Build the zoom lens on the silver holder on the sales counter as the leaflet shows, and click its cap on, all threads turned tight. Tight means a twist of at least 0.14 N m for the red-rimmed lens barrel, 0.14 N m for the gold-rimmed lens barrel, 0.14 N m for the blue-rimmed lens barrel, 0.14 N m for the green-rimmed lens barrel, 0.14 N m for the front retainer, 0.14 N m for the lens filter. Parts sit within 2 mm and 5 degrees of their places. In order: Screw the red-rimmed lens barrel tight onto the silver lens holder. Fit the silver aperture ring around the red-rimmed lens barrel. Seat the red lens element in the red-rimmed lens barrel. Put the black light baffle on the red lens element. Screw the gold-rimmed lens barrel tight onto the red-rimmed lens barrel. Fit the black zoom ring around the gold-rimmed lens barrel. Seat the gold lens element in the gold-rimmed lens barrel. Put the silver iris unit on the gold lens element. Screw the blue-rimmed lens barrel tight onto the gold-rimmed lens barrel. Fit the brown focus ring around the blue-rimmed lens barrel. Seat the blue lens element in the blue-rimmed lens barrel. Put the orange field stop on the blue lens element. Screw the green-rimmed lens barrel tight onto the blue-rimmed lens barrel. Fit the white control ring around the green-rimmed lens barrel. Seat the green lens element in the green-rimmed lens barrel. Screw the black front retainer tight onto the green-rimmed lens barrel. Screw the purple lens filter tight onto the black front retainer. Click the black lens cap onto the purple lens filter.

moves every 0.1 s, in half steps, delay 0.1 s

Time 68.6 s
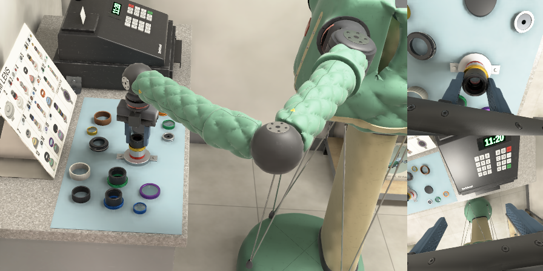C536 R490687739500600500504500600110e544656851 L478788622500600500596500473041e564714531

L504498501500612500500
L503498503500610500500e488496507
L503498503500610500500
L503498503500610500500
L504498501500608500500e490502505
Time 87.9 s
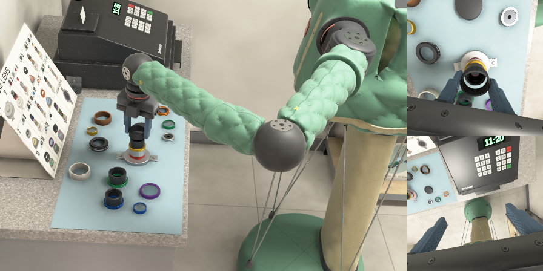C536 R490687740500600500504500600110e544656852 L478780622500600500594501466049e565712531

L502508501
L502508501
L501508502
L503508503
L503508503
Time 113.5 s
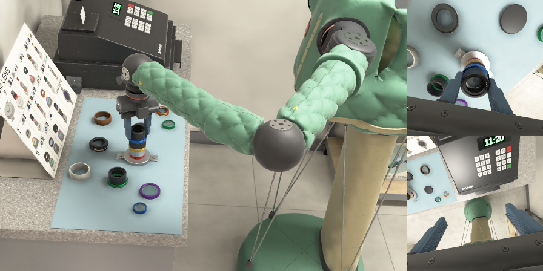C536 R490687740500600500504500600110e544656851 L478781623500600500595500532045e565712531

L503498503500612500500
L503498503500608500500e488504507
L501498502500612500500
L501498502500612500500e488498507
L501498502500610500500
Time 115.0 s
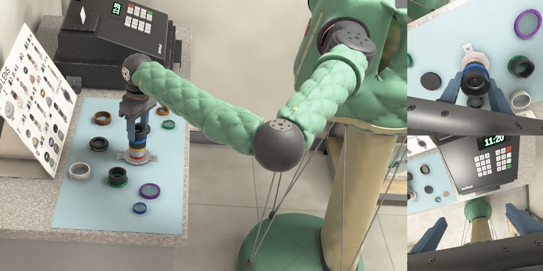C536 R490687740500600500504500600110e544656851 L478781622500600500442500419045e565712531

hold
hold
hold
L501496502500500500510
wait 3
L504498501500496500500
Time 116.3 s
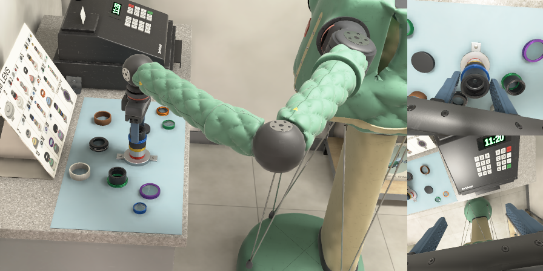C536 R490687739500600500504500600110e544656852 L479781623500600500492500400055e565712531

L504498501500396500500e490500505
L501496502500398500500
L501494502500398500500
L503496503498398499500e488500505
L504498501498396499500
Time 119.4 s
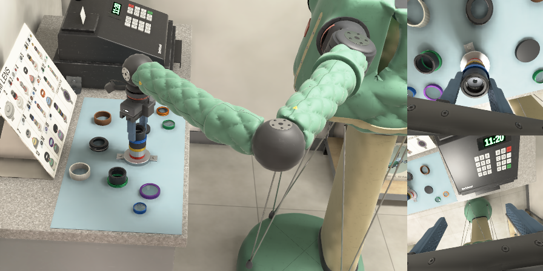C536 R490687740500600500504500600110e544656852 L478781623500600500558500581045e565711531

L503496503500602500500
L503496503500604500500
L503496503500602500500e488500507
L504496501500604500500
L503496503500602500500
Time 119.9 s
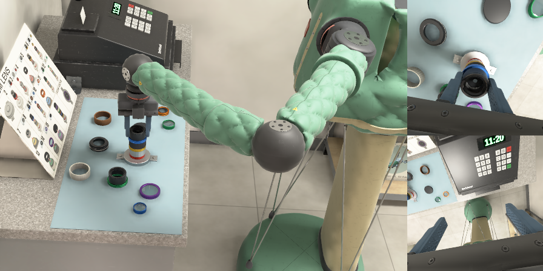C536 R490687740500600500504500600110e544656852 L478781623500600500600500500045e565712531

L503496503500604500500e488500507
L503496503500604500500
L503496503500604500500
L502496501500604500500e488504507
L502496501500604500500
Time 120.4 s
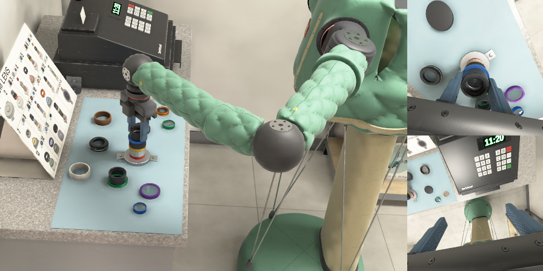C536 R490687740500600500504500600110e544656852 L479781623500600500560500420045e565712531

L501496502500604500500e488498507
L501496502500604500500
L501496502500602500500
L501496502500602500500e488500507
L501496502500570500500
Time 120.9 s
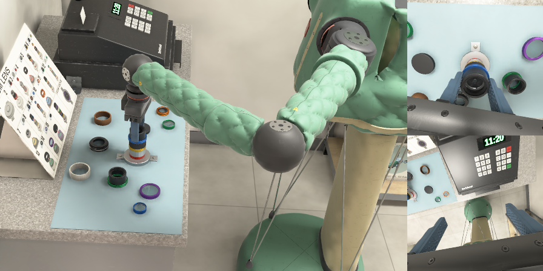C536 R490687740500600500504500600110e544656852 L479781622500600500470500405045e565712531

L501496502500530500500
hold
hold
L503496503500498500510
hold
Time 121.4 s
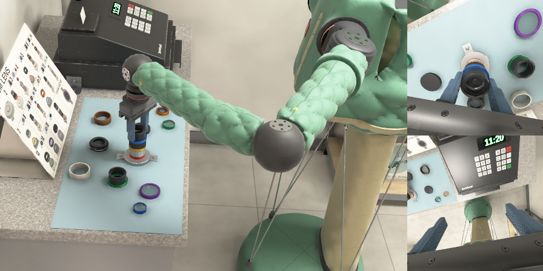C536 R490687740500600500504500600110e544656852 L479781622500600500441500419045e565712531

hold
L502496501
L502496501500498500500
L502496501500466500500
L503496503499426502500
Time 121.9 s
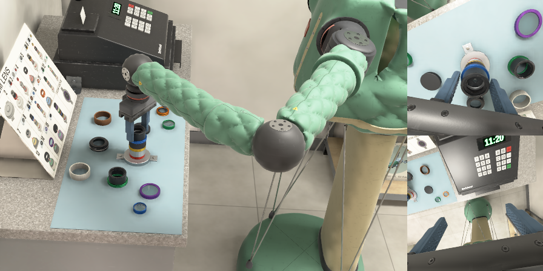C536 R490687740500600500504500600110e544656851 L478781623500600500444500417055e565712531

L503498503499404502500e488500507
L501498502500398500500
L501496502500396500500e488494507
L504496501500396500500
L502494501500398500500
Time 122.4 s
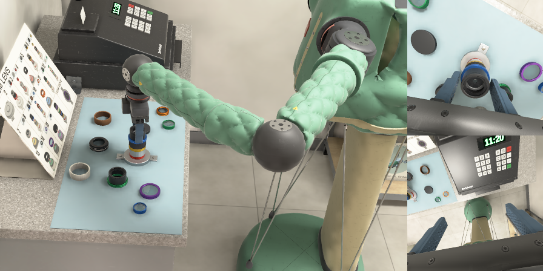C536 R490688740500600500504500600110e544656852 L479781623500600500529500404055e565712531

L501496502500398500500e485500508
L503498503500400500500
L503496503500398500500
L502496501498396499500e485500508
L502496501498396499500
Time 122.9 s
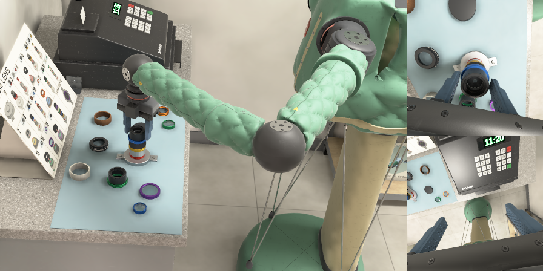C536 R490688740500600500504500600110e544656852 L479781623500600500594500467055e565712531

L501496502500398500500
L503498503499398502500e490496505
L503498503499396502500
L501494502500398500500
L502496501500396500500
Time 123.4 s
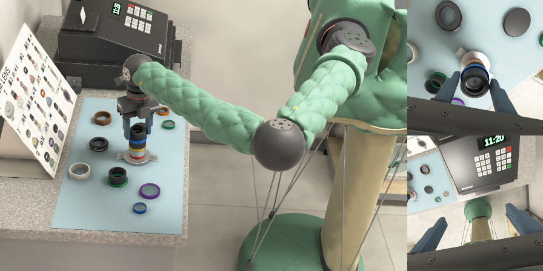C536 R490687740500600500504500600110e544656851 L479781623500600500583500556055e565711531

L502496501500398500500e488496507
L503498503500396500500
L501496502500400500500
L503498503500430500500
L501496502500470500500
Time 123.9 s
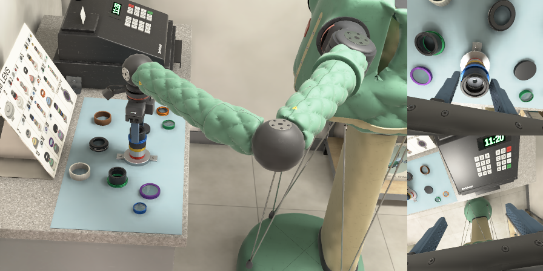C536 R490688740500600500504500600110e544656852 L478781623500600500506500600055e565712531

hold
hold
L504496501499500502486
hold
hold
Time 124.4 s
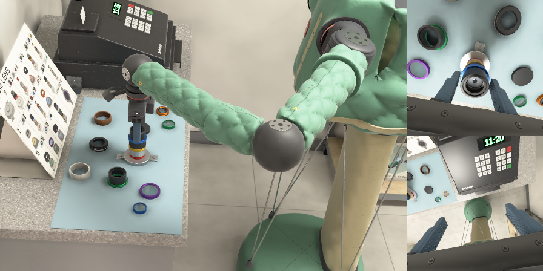C536 R490688740500600500504500600110e544656851 L478781623500600500500500600055e565712531

hold
L501496502500504500500
L501496502500536500500e488496507
L503496503500578500495
L503496503500600500500
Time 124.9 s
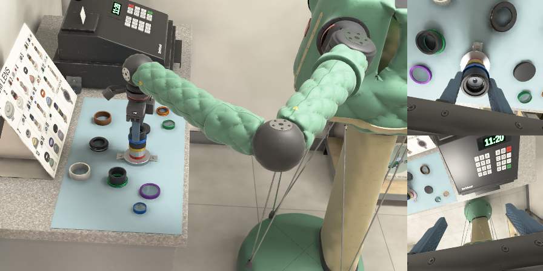C536 R490687740500600500504500600110e544656852 L478781622500600500518500598046e565711531

L503496503500606500500e488502507
L503496503500608500500
L503496503500608500500e484498510
L503496503500608500500
L503496503498608499500
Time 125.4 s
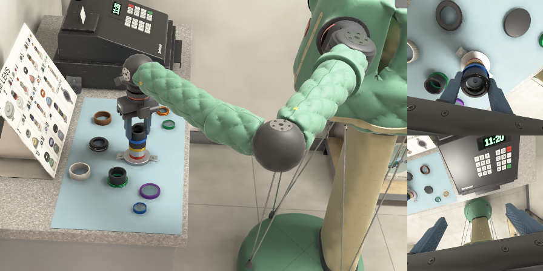C536 R490688740500600500504500600110e544656852 L478781623500600500591500541046e565712531

L505496504498610499500e485502508
L505496504500606500500
L505496504501608498500e488498507
L505496504501610498500
L505496504500610500500
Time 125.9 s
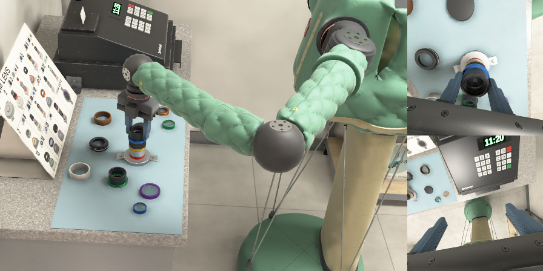C536 R490688740500600500504500600110e544656852 L478781623500600500584500446046e565712531

L505496504500608500500e488502507
L505496504498608499500
L506496502498608499500e488498507
L506496502501592498500
L504496501501570498500
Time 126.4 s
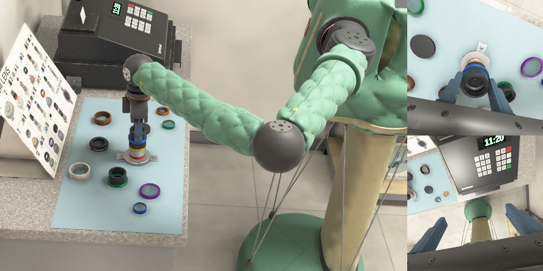C536 R490688740500600500504500600110e544656852 L479781623500600500503500400045e565712531

L501496502500540500500
L501496502500516500500
hold
hold
L501496502500500500500
hold
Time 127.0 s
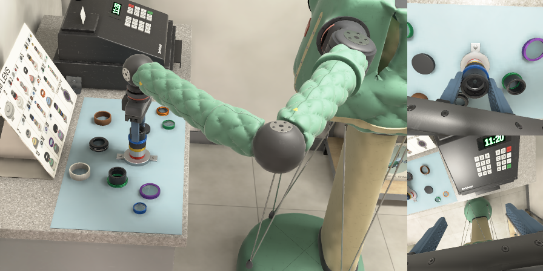C536 R490687740500600500504500600110e544656852 L479781622501600500480500402045e565712531

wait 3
L501496502500514500500
L501496502500524500500
L504496501500520500500
hold
hold
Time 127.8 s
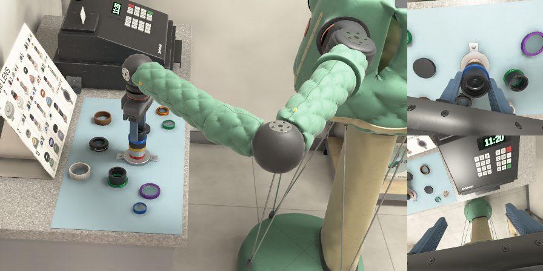C536 R490688740500600500504500600110e544656852 L479781622501600500470500405046e565713531

hold
hold
L503496503500504500522
hold
hold
hold
